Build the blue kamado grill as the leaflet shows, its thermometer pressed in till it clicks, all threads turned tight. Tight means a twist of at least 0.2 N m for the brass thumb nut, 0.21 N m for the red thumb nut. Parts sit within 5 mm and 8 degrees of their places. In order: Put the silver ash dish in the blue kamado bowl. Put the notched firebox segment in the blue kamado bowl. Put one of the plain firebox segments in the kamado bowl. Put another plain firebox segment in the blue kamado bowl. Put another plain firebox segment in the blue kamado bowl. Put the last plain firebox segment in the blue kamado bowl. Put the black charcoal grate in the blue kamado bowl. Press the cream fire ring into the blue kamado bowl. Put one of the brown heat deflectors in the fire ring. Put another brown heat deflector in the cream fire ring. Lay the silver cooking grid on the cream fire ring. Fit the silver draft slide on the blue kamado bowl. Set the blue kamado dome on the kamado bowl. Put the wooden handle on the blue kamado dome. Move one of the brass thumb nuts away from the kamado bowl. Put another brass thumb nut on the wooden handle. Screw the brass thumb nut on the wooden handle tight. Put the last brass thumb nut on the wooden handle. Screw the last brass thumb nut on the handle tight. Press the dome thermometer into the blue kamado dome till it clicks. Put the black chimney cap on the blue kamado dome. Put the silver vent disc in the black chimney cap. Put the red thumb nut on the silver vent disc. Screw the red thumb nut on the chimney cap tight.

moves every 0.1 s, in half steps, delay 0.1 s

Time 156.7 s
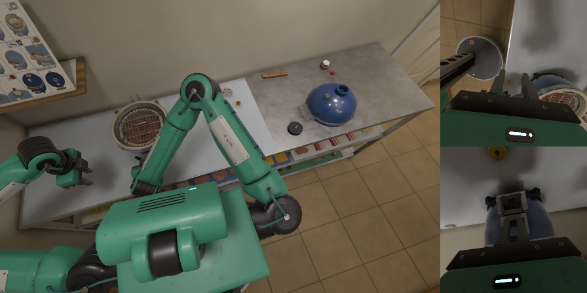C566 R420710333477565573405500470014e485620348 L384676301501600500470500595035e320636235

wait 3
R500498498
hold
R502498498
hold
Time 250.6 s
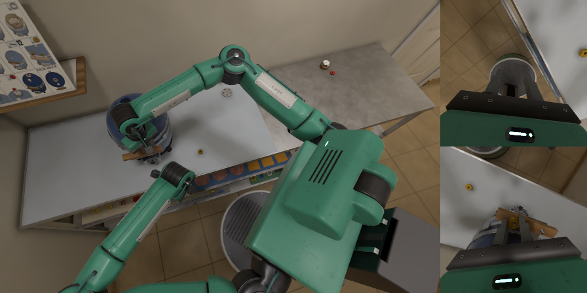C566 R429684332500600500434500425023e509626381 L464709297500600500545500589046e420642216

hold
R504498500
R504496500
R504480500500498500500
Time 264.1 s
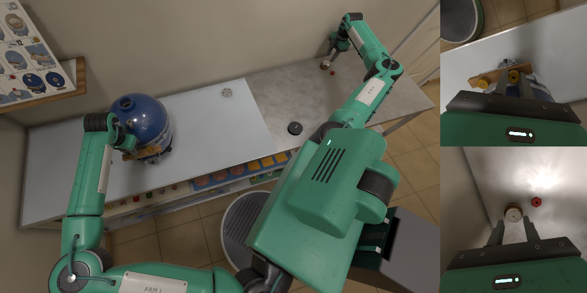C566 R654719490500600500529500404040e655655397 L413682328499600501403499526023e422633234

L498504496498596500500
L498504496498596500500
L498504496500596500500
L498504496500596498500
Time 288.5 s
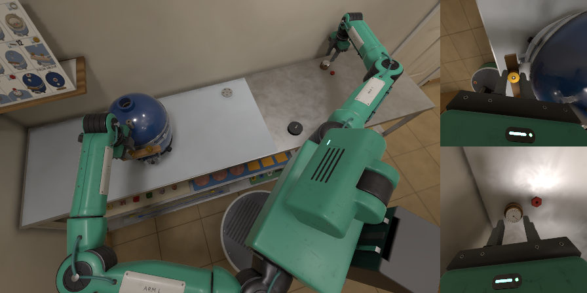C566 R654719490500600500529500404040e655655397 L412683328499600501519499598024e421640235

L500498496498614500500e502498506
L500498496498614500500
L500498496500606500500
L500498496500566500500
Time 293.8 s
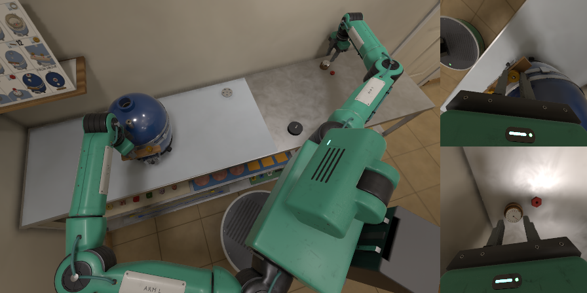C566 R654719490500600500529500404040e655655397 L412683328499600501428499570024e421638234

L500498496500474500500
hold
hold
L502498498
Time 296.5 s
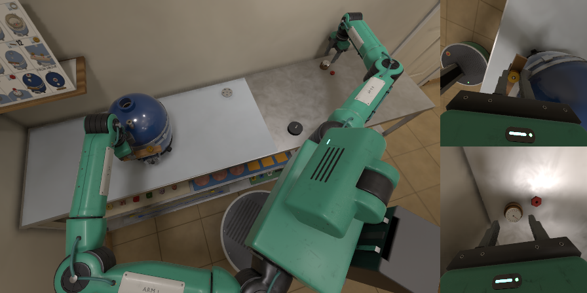C566 R653719490500600500529500404062e655654397 L413683328499600501450499586023e421639234

R500514496
R498530496
R498538498
R500540498
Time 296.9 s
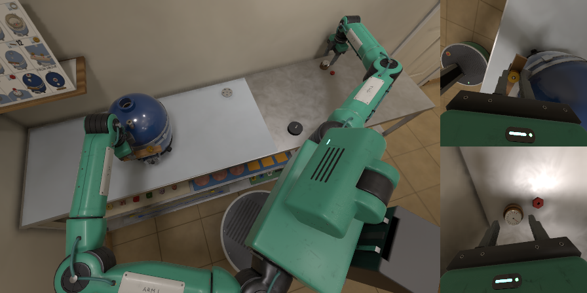C566 R653724490500600499529500404062e654654398 L413683328499600501450499587023e421639234

R500530496
R500516496
R500504496
R500500498
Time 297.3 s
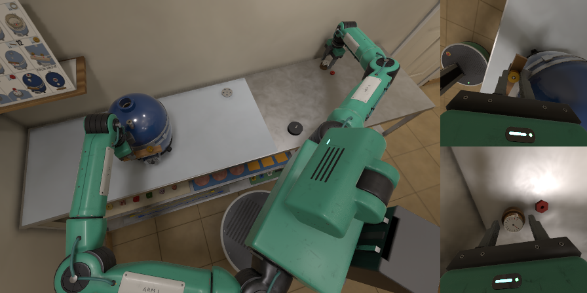C566 R653730490500600500529500404062e653655399 L413683328499600501450499587023e421639234

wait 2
R502496496
hold
R502496496
R502496496
hold
R502496496
hold
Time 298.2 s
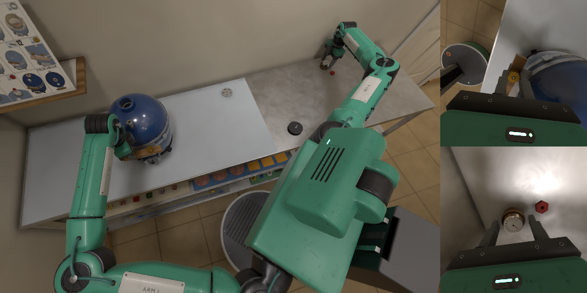C566 R653730490500600500529500404062e653655399 L413683328499600501450499587023e421639234

hold
L502498496500500500500
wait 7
R500496498502500500460 L500498496500500500517
R500496498502500500460
R500496496500500500460
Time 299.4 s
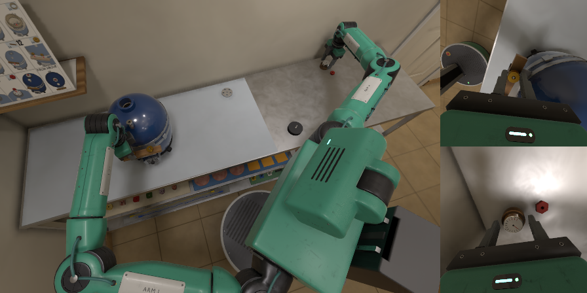C566 R653730490500600500529500404050e653655399 L413683328499600501450499586038e421639234

R500498496500500500461
R500494498 L502496498
R502482496 L502482498500502500500
R496470494 L504466492
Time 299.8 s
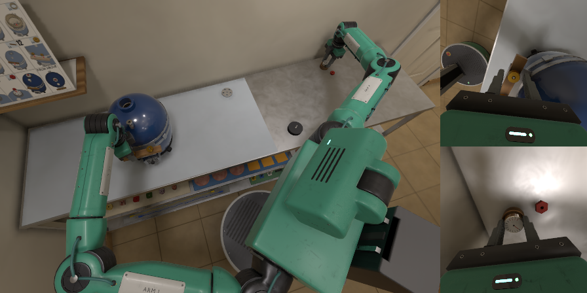C566 R653729490500600500529500404038e653655399 L413682328499600501450499587040e421639234

R478462482 L506454472
R456458467498500500500 L509452450
R431460451 L513454426
R413464443e526498470 L517464410
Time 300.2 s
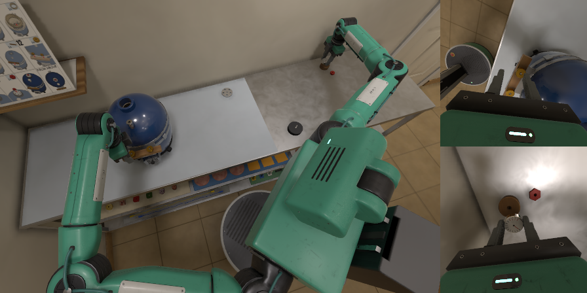C566 R647722486500600500529500404038e657653395 L415673321499600501451499587040e421635229

R405468441e522502476 L519480404500500498500
R403470441e516500482 L521494406
R403472441e510498488 L521512410
R405472441e504498494 L519530414
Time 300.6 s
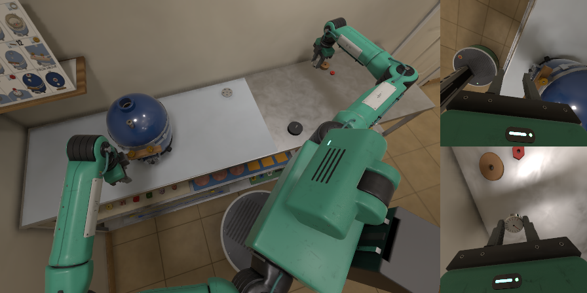C566 R629716475500600500529500404038e663653389 L418670304499600501451499587040e421635211

R405472441 L517550420
R403470439 L515556428
R403470441e492502512 L511546448
R405472441e486506516 L506528468
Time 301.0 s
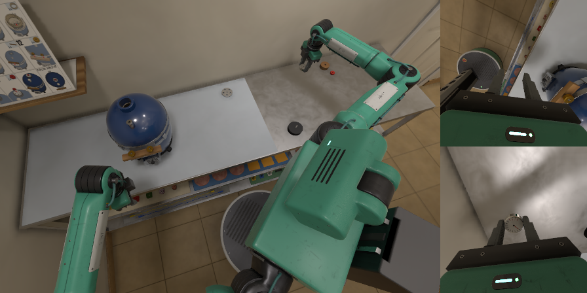C566 R606710461500600500529500404038e664652388 L422681285500600501451499587040e423640194

R405472443e482504522 L504512486
R405470441e476502526
R405470439500500500500e470502532 L500500498
R407470439
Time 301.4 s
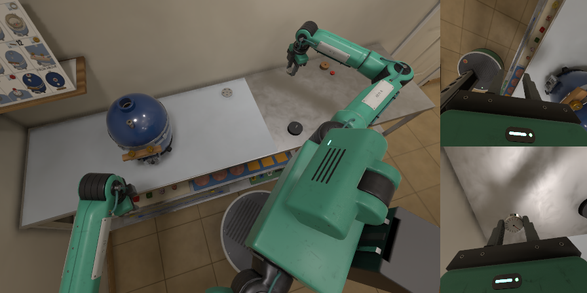C566 R585704449500600500529500404038e660653392 L423683283500600501451499587040e424642190

R407468441
R405468441
R405468441
R405468441
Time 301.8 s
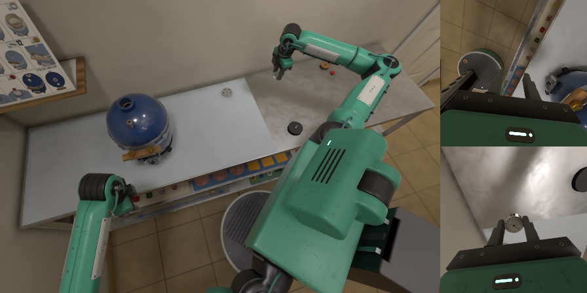C566 R565698437500600500529500404038e652652400 L422683283500600501451499587040e424642190

R407468441
R407470439
R407470439
R405468441
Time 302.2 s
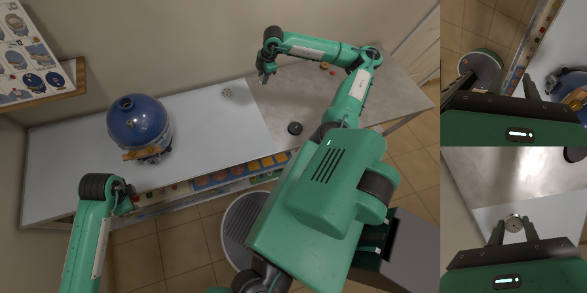C566 R544692424500600500529500404038e638652410 L422683283500600501451499587040e424642190

R405468441
R405468441e398486537
R407468441e392478531
R407468441
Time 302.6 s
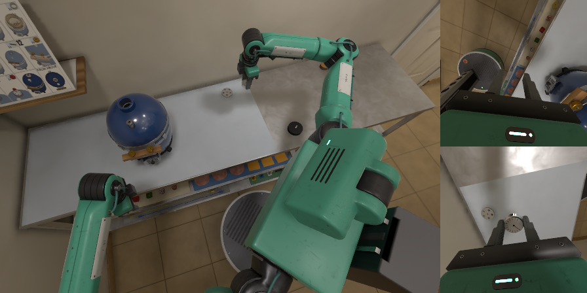C566 R524685412500600500529500404038e617650420 L422683283500600501451499587040e424642190

R407470441
R407468441
R407468439 L502498498
R407468439
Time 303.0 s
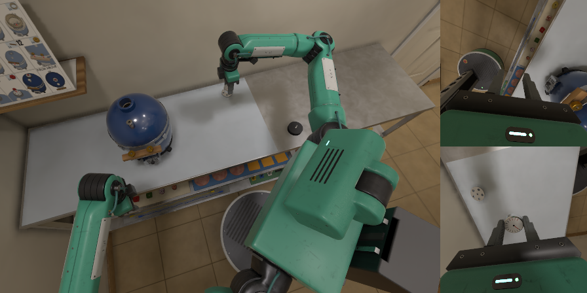C566 R503679400500600500529500404038e593646424 L422683283500600501451499587040e424642190

R407470441
R407470443e388474483
R407470441e392464475
R407468441e398450467
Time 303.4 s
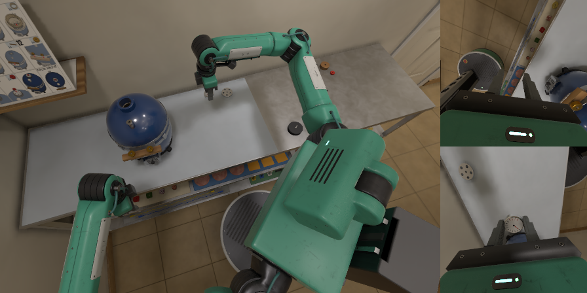C566 R483673388501600500529500404038e569641422 L422683283500600501451499587040e424642190

R407468441e401454461
R407468441e399466455
R407470441e401478451
R407468443e405478445
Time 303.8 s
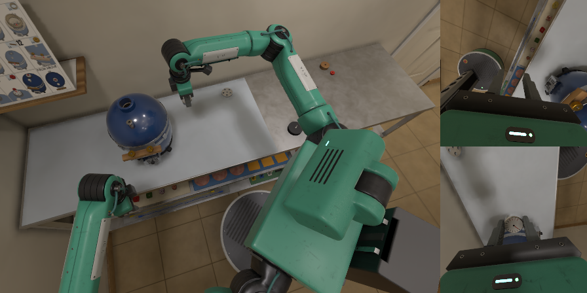C566 R462667375501600500529500404038e547632414 L422683283500600501451499587040e424642189

R409470443
R409470443
R409470443
R409468443
